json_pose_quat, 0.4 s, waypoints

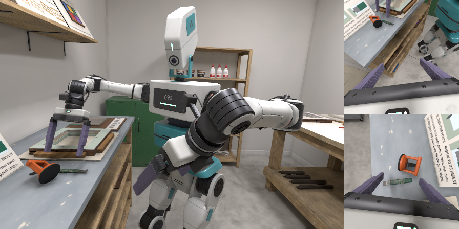R 552 -167 91, 37 21 -91, 50 -87 0, 128. L 502 313 152, -8 -64 -76, -99 12 0, 128. Base. Camera 835 626 412, -74 -64 -21, -66 75 4
{"right": {"position": [0.552, -0.167, 0.091], "rotation": [0.056, -0.943, -0.251, -0.209], "gripper": 0.128}, "left": {"position": [0.502, 0.313, 0.152], "rotation": [0.258, 0.623, -0.702, 0.228], "gripper": 0.128}, "base": [0.000, 0.000, 0.000]}

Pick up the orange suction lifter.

{"right": {"position": [0.551, -0.168, 0.091], "rotation": [0.057, -0.943, -0.251, -0.209]}, "left": {"position": [0.502, 0.311, 0.152], "rotation": [0.262, 0.619, -0.704, 0.230]}, "base": [0.015, -0.002, -0.207]}
